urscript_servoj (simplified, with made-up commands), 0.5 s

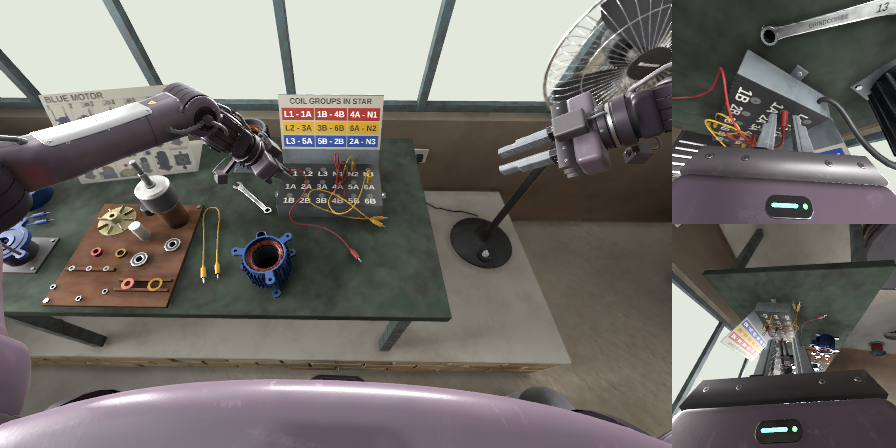R joints 133 78 -124 104 -59 35 38, 510 -285 255, 28 61 -74, -96 10 -28, 24. L joints 87 42 -99 77 -48 12 70, 637 145 73, 27 -46 -84, 86 51 0, 20. Torso joints 637. Base. Head 2 55. Camera 128 2 589, 57 2 -82, 4 -100 0
right: servoj([2.3258, 1.3617, -2.1602, 1.8124, -1.0360, 0.6158, 0.6597])
right: rq_move(200)
left: servoj([1.5115, 0.7324, -1.7247, 1.3501, -0.8389, 0.2167, 1.2185])
left: rq_move(208)
set_torso([0.637])
set_base([0.000, 0.000, 0.0000])
set_head([0.0365, 0.9534])

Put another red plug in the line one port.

right: servoj([2.3240, 1.3633, -2.1612, 1.8141, -1.0338, 0.6139, 0.6592])
left: servoj([1.5704, 0.7886, -1.7405, 1.4132, -0.8657, 0.2375, 1.2381])
left: rq_move(197)
set_torso([0.638])
set_base([0.000, 0.000, 0.0001])
set_head([0.0375, 0.9529])
